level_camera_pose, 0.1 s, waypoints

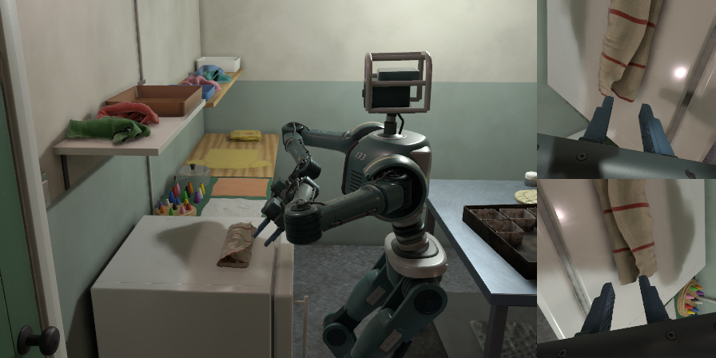R 1 680 1662, -64 76 3, -76 -65 5, 32. L -20 680 1462, -63 77 4, 77 64 -5, 34. Base. Camera 773, 0 32 95, 100 0 0
R500670666436576503424435505032 L495670616437577504577564495034 B500500500

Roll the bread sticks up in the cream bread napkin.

R500670666436577503424436506032 L495670615437577504577563496034
